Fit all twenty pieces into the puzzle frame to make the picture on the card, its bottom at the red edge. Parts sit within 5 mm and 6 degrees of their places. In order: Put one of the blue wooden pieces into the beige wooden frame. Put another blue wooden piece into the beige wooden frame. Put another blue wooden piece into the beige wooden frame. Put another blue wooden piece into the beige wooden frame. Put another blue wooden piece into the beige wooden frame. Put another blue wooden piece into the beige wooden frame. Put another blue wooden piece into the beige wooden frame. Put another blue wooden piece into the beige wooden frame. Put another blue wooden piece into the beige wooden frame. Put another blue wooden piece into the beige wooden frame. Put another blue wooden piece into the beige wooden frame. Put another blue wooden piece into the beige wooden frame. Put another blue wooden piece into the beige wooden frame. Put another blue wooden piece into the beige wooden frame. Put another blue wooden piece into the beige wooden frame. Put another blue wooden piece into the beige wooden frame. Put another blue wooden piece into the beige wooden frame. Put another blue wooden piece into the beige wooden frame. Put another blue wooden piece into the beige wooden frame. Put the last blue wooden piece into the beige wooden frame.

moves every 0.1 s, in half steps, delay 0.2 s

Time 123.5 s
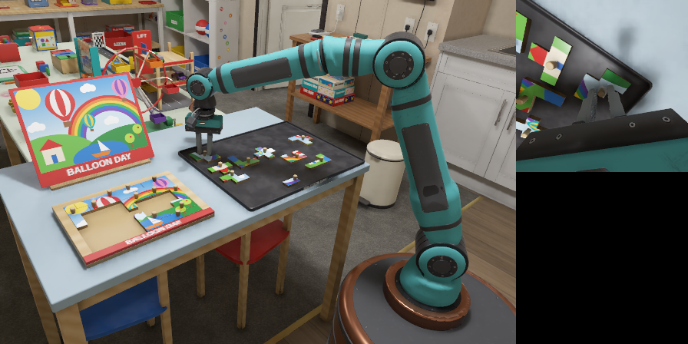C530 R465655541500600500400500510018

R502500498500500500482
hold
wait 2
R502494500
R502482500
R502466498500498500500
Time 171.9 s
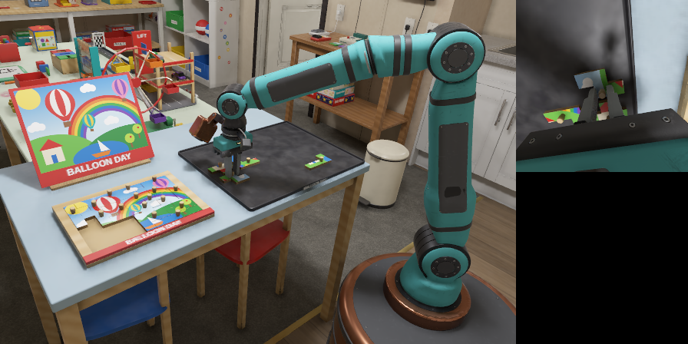C530 R490656512500600500423500436011

hold
R501496498
R501482498
R500466497
R493446489500496500500
R479434478500488500500
R450434453500472500500
R422442428500458500500
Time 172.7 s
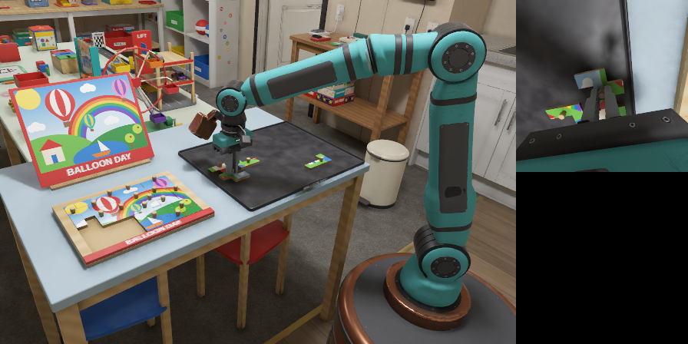C530 R489652512500600500423500436011

R398460407500444500500
R385478394500436500500
R377492389498432501500
R375498387498430501500
R373500385498430501500
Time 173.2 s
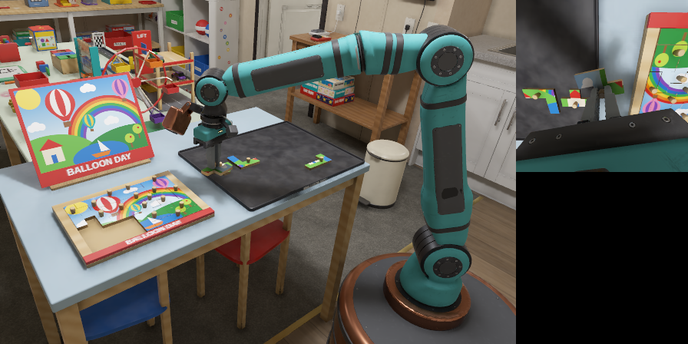C530 R474642498501600501444501417011

R374500385498430501500
R373500386499432503500
R375500386498432502500
R373500387500432502500
R375500385500430500500
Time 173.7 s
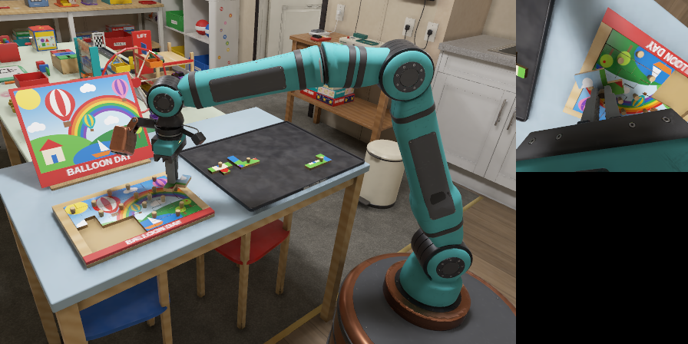C530 R449643476501600500488500401011

R374500385500430500500
R375500386498430500500
R380498390498434501500
R388502399499438502500
R414510421499452502500
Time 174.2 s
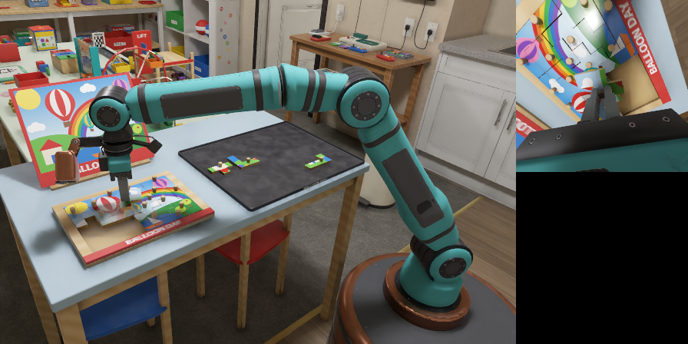C530 R424643454500600501535500406011

R440524444500466500500
R469534471
R488538486
R498534496
R501524498
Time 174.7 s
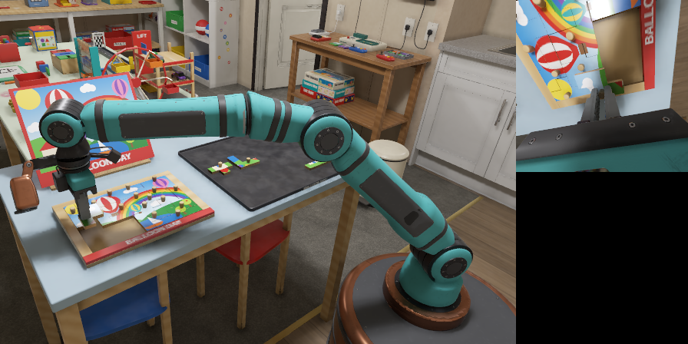C530 R407646439500600500563500422011

R501512498
hold
R503500500
hold
hold
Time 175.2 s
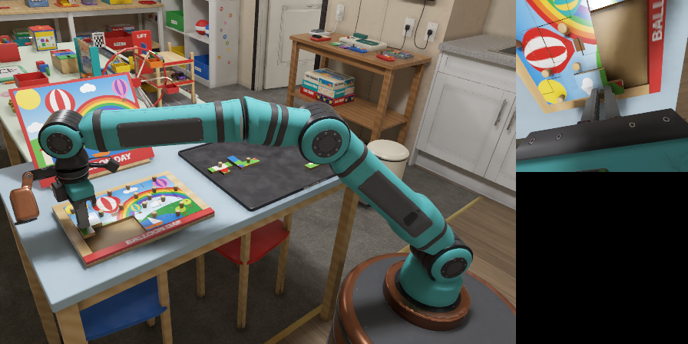C530 R406651438500600500563500423011

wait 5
R501498498500498500500
R501500498500496500500
R501504498
R501508498
R501510498
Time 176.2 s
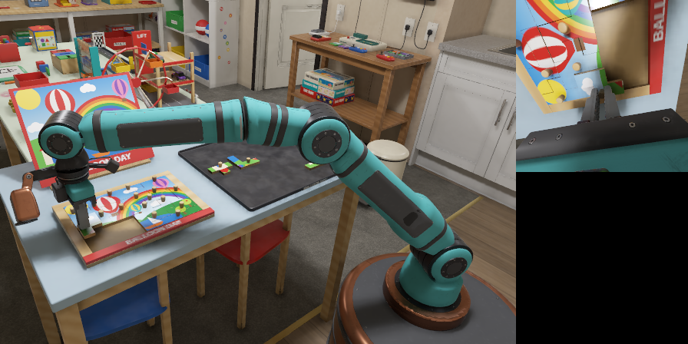C530 R406652438500600500564500423011

R500508500
R499506502
R499504502
R500502500
hold
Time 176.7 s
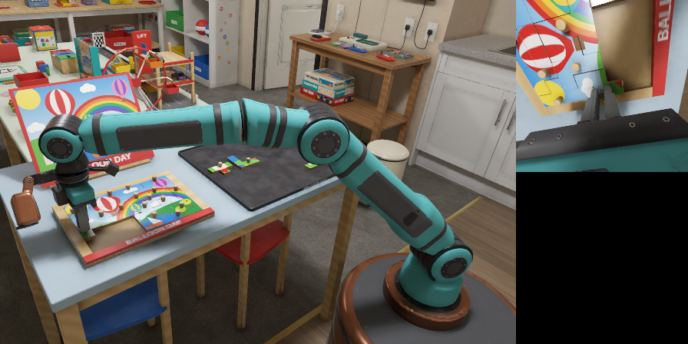C530 R406654439500600500565500424011

hold
hold
R501498498500500500510
R501498498500500500507
hold
hold
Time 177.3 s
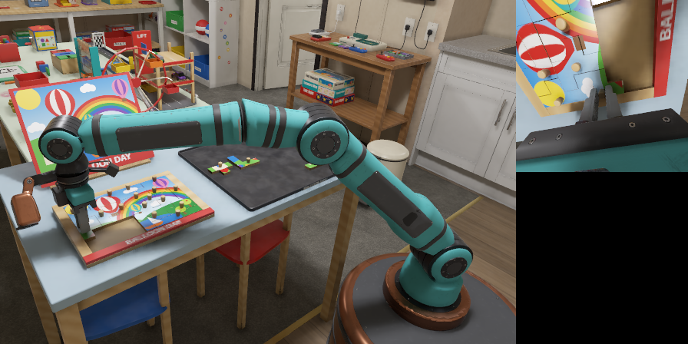C530 R406654439501600500565500424021

R503484500
R503464500
R509446505
R520436514
R540442536500500500504
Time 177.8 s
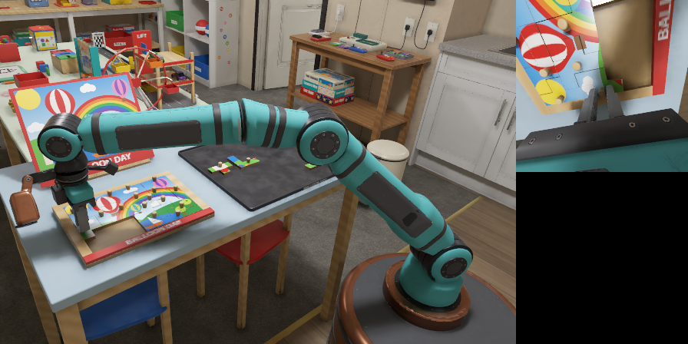C530 R405652439501600500565500424018

R570452566
R597468592
R619480613500502503500
R628492624
R633500628
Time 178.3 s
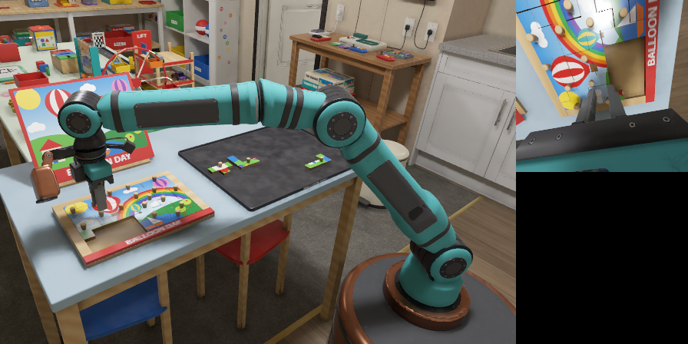C530 R419643452500600500565500424022

R635504629
R634504629
R634504629
R634504629
R633506628
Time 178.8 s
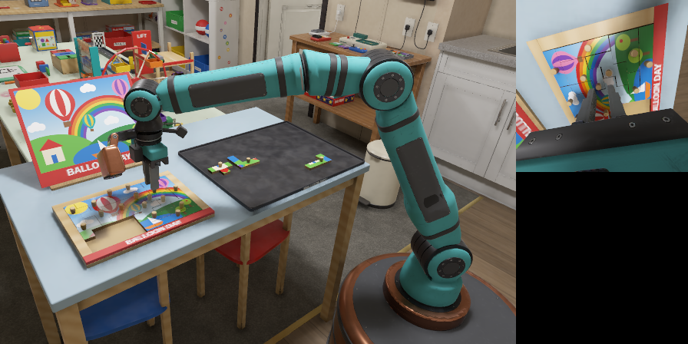C530 R442644475499600500564500423022

R633506628
R633504628
R634504629501502498500
R634502629
R634502629
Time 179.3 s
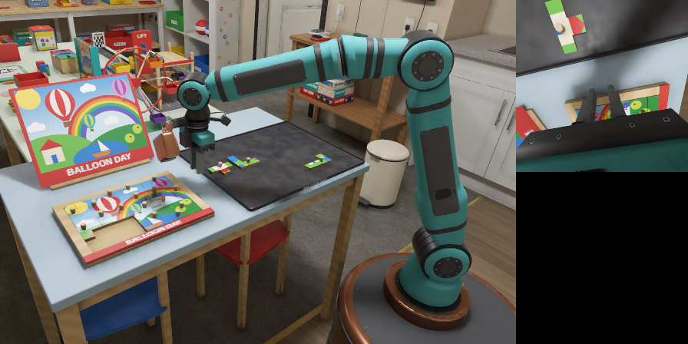C530 R470645503499600500564500423022

R629504626
R625510619
R605516602
R580518576
R549512548
